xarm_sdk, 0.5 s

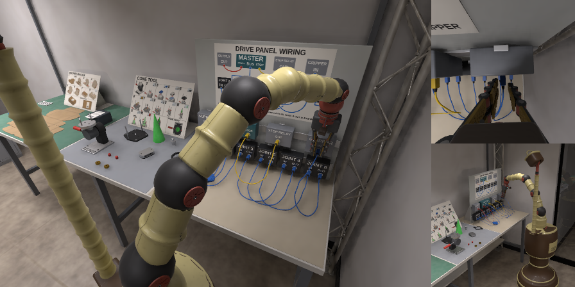R 780 -117 208, 19 5 -98, 25 -97 0, 24. Base. Camera -60 -323 736, 62 58 -54, 67 -74 -3
arm.set_servo_cartesian([780.1, -117.1, 208.1, 179.9, -11.3, 14.4])
arm.set_gripper_position(153)
base.move(0.0, 0.0, 0.0)

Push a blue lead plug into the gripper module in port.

arm.set_servo_cartesian([725.1, -130.8, 264.5, 179.9, -11.4, 14.4])
arm.set_gripper_position(385)
